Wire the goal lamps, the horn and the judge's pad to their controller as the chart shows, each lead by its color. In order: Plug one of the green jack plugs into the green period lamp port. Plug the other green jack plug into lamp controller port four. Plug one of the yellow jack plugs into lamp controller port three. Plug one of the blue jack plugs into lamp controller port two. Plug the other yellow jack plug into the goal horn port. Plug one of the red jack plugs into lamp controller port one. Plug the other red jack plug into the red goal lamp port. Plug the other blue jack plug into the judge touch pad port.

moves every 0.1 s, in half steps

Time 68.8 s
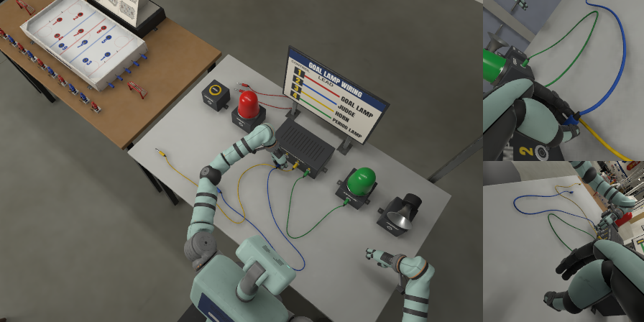C566 R618848303502600504423499564028t513519604i518560605m504560606e614817220 L536871412503600502427501568009t513473604i518451605m503451605e461846389

L505496507500502500500
L503496505
L503496505
L503498505
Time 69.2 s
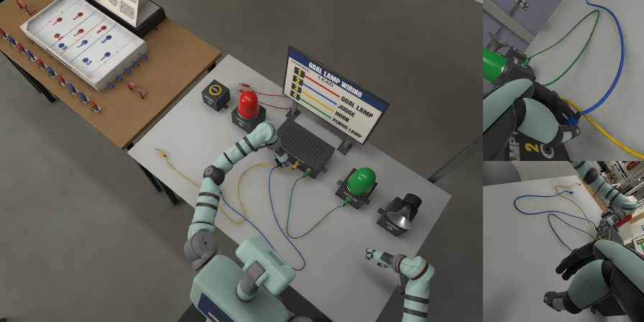C566 R618848303502600504423499564028t513519604i518560605m504560606e614817220 L537871414503600501427501569009t513473604i518451605m503451605e465845389

L503498505
L503496505
hold
hold
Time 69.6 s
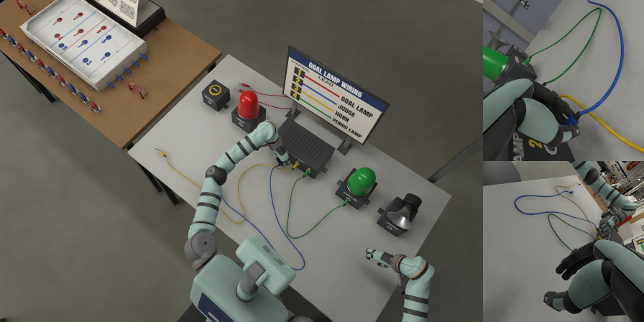C566 R618848303502600504423499564028t513519604i518560605m504560606e614817220 L538871415503600502427501569009t513473604i518451605m503451605e467845389

hold
L496498497
Lt501483494i499510496m501507497
L500496502t503471487i498518492m501511495
L503496507t505462477i498525486m501515492
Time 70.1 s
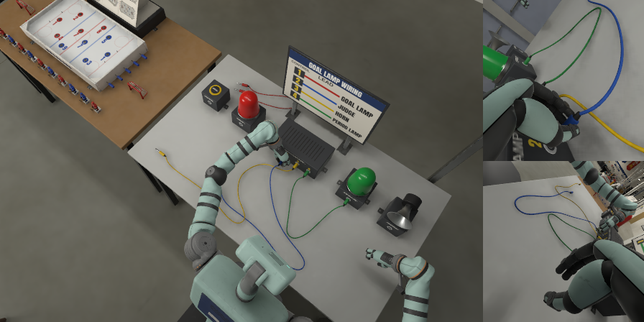C566 R618848303502600504423499564028t513519604i518560605m504560606e614817220 L538871415503600502427501569008t513472604i520452605m504452605e467845389

L505498509
L507500509t505460475i493524486m501515492
L506500513t505462476m504516491
L505498515t506463478i498525487
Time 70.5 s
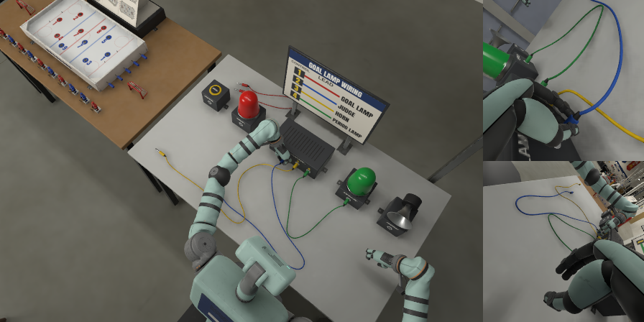C566 R618848302502600504423499564028t513519604i518560605m504560606e614817220 L540871417503600501427501569007t513471604i518451605m502452605e471844388

L506498513t504465480i498524488m503515492
L507500516t503467482i498524488
L509500516t503469483i498522488m503515492
L507498516t503471485i499521489
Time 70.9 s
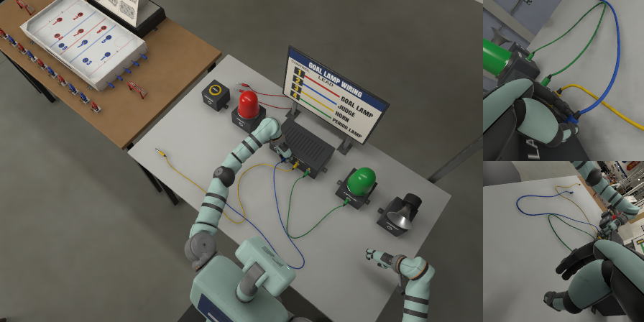C566 R618848302502600504423499564028t513519604i518560605m504560606e614817220 L542871419502600501428501569007t514471604i518451605m500452605e476842387

L505498515t502473487i499520491m504514493
L506500513t501473487i498519491m503511495
L504500513t501471485i499521490
Lt500468483i500523488m498513493
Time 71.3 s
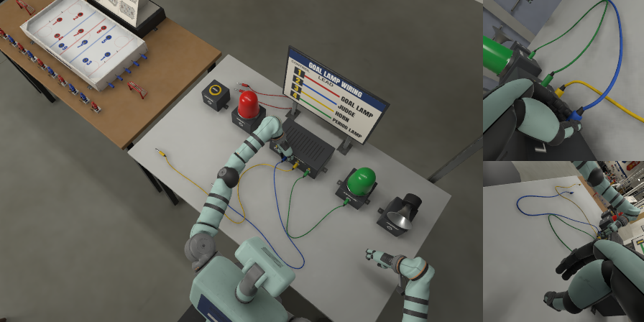C566 R618848302502600504423499564028t513519604i518560605m504560606e614817220 L543871421503600501428501569007t519470603i518450605m505451606e480840385

Li498524488m499514493
hold
L499500506t498470483i497523488m501513493
L498498500
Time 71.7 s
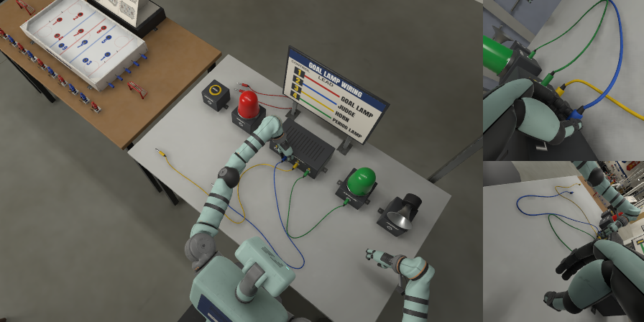C566 R618848302502600504423499564028t513519604i518560605m504560606e614817220 L543871421503600502428501569007t520470603i519450606m505451606e480840386

L497498495
L495498493
L495496493
L495496493t499468483
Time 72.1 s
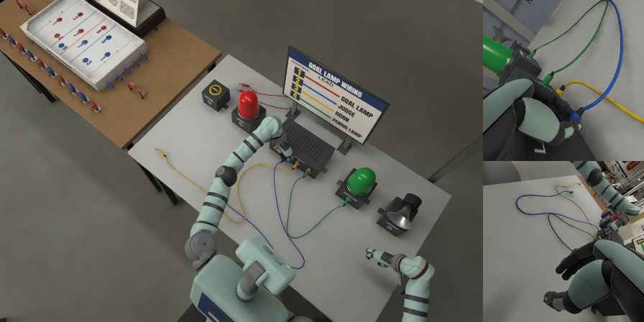C566 R618848303502600504423499564028t513519604i518560605m504560606e614817220 L543871420502600502427501569007t519471604i519451605m504451605e477841387

hold
hold
Lt499474488i498517492m500510495
Lt500491497i499506498m500503499
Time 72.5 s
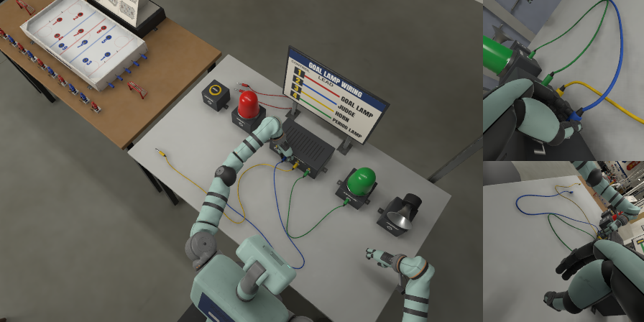C566 R618848303502600504423499564028t513519604i518560605m504560606e614817220 L543871420503600502427501569008t519471604i520451605m504451605e476841387

Lt500501500i500499500m500499500
Li499498500
Lt500501500i500498500m500498500
Lt500501500i500498500m500498500
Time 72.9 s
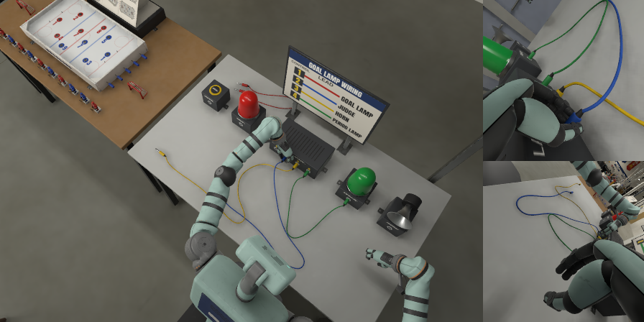C566 R618848302502600504423499564028t513519604i518560605m504560606e614817220 L543871420503600502427501569013t518474604i519449605m504449606e476841387

Lt500505500i500495500m500493500
Lt497509500i499492500m500491500
Lt496507500
Lt496503500
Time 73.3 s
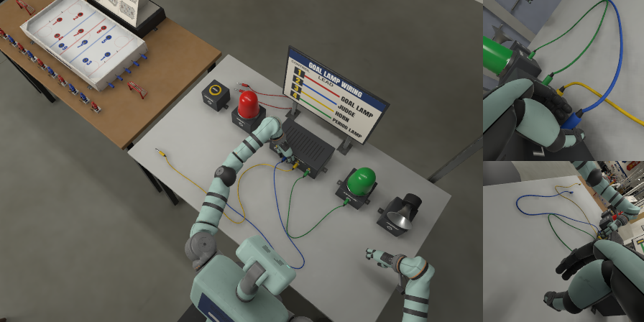C566 R618848303502600504423499564028t513519604i518560605m504560606e614817220 L543871420503600502427501569028t516481604i518441605m504441606e476841387

Lt497500500
hold
Lm499500499
Lt499500500
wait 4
L498498498
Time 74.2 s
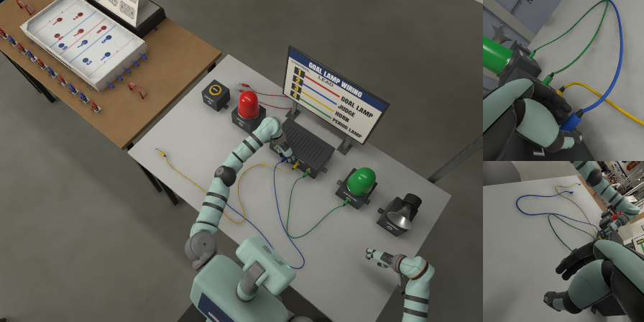C566 R618848303502600504423499564028t513519604i518560605m504560606e614817220 L543871420503600502427501569028t513481604i518440605m503440605e476841387

hold
hold
hold
L491478492
L482458487
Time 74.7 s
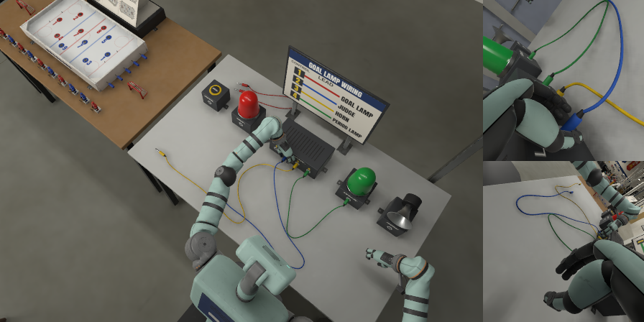C566 R618848303502600504423499564028t513519604i518560605m504560606e614817220 L542869420503600502427501569028t513481604i518440605m503440605e476841387

L465442480
L445436478
L421448486
L403466495
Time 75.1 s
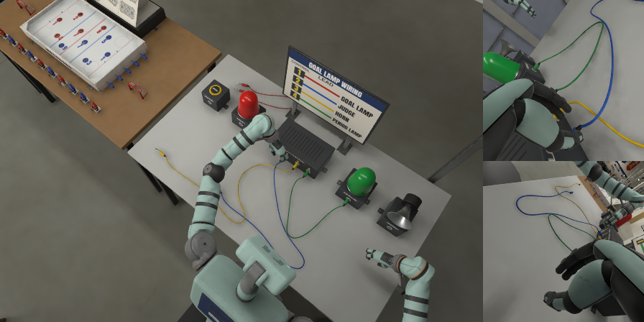C566 R618848302502600504423499564028t513519604i518560605m504560606e614817220 L531858416503600503427500568028t513481604i518440605m503440605e462838390

L396484504
L393496510
L394502512
L397502510498496502500
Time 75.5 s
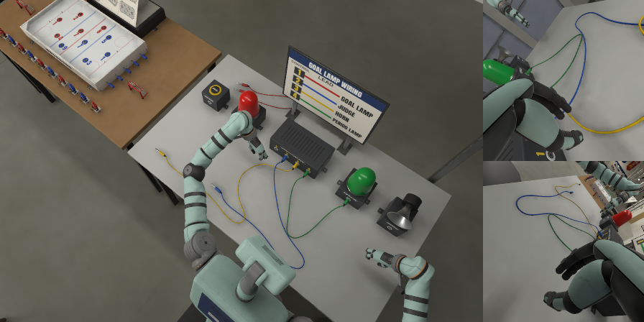C566 R618848303502600504423499564028t513519604i518560605m504560606e614817220 L509856418503600502427501568028t513481604i518440605m503440605e442838389

L405502510500484502500
L415502510500472500500
L421502509498466500500
L424500507498466500500
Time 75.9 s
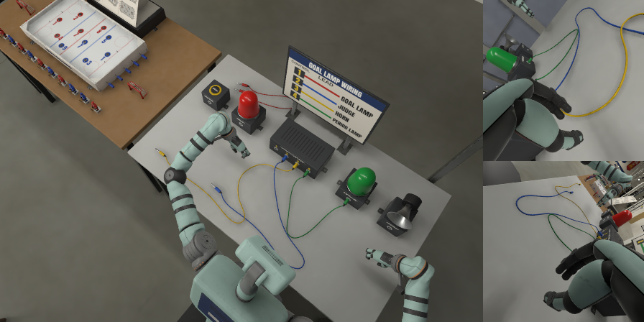C566 R618848303502600504423499564028t513519604i518560605m504560606e614817220 L490857421503600503416501554028t513481604i518440605m503440605e424836384

L422500507500466500500
L424500507500466500500e437458456
L436500505500470500500e452450459
L449500503500476500500e469460468
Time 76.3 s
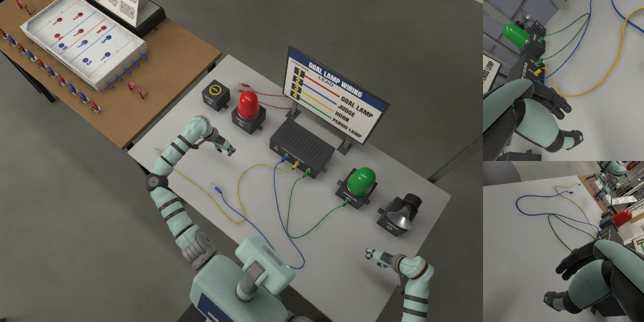C566 R618848303502600504423499564028t513519604i518560605m504560606e614817220 L474858423502600503405501531028t513481604i518440605m503440605e409826374

L455498502500480502500e476478474
L457500503502482502500e477494478
L457502501500482500500e474520483
L454502498500480500500
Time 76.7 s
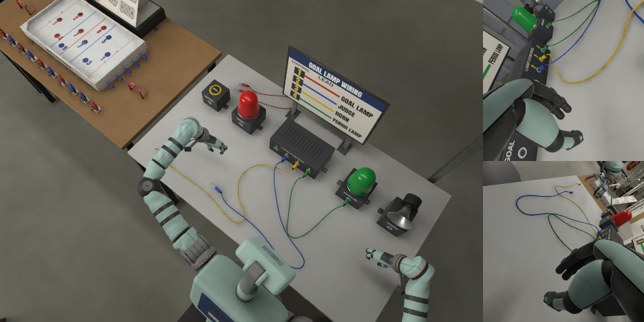C566 R618848303502600504423499564028t513519604i518560605m504560606e614817220 L465858425502600504401501516028t513481604i518440605m503440605e403824369

L454498498500480500500
L445498501500476500500
L432500504502470502500
L424500505500466502500
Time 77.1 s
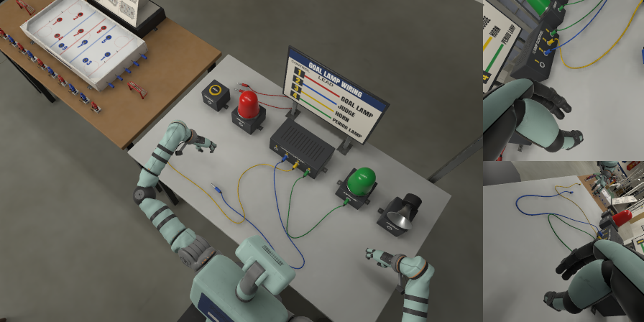C566 R618848303502600504423499564028t513519604i518560605m504560606e614817220 L452859426501600504400501497028t513481604i518440605m503440605e396836365

L424498505500464500500
L424500505500464500500
L426500507500466502500
L426500507502466502500
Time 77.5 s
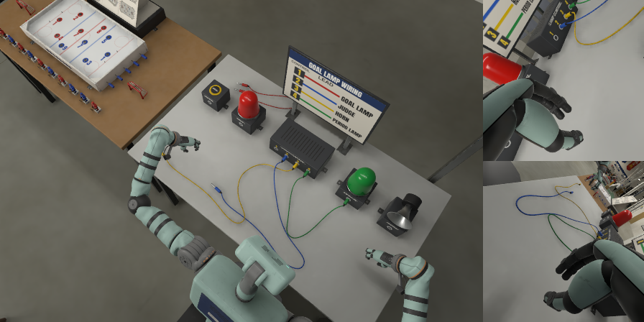C566 R618848303502600504423499564028t513519604i518560605m504560606e614817220 L435860428500600504405501470028t513481604i518440605m503440605e390843358

L426500507502466502500
L426500507500466502500
L428500508500464500500
L428500508502464500500
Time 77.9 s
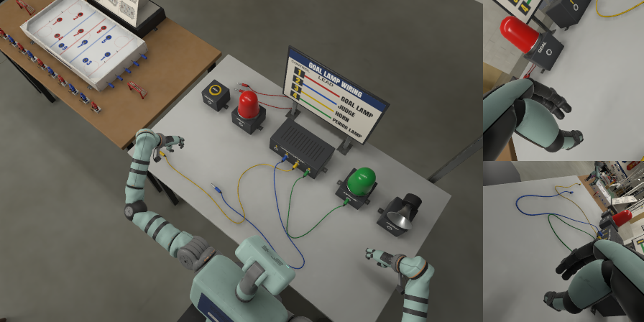C566 R618848303502600504423499564028t513519604i518560605m504560606e614817220 L418860431499600504416501445028t513481604i518440605m503440605e386846353

L428500508502466502500
L436500507500470502500
L444500505500474502500
L459498503502480502500
